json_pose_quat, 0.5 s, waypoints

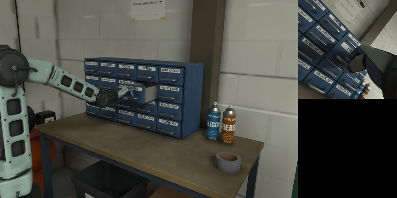R 648 381 1092, 55 55 -62, 44 45 78, 2, tips 14 35 104, 18 49 105, 4 49 105, -10 51 102, -23 47 92. Camera 542 -834 1363, 17 96 -22, 98 -17 2
{"arm": {"position": [0.648, 0.381, 1.092], "rotation": [0.169, 0.342, 0.833, 0.400], "gripper": 0.002, "thumb": [0.014, 0.035, 0.104], "index": [0.018, 0.049, 0.105], "middle": [0.004, 0.049, 0.105], "ring": [-0.010, 0.051, 0.102], "little": [-0.023, 0.047, 0.092]}}

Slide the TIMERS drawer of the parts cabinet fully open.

{"arm": {"position": [0.619, 0.352, 1.093], "rotation": [0.164, 0.345, 0.833, 0.400], "gripper": 0.000, "thumb": [0.019, 0.070, 0.079], "index": [0.016, 0.027, 0.094], "middle": [0.004, 0.038, 0.099], "ring": [-0.009, 0.044, 0.099], "little": [-0.022, 0.043, 0.091]}}
